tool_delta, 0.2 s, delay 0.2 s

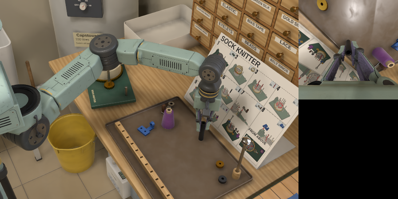R 203 935 883, 0 100 0, -98 0 18, 16. Base. Camera 1016, 1 68 73, 100 -2 0

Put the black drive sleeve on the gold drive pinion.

R500500496500500500484
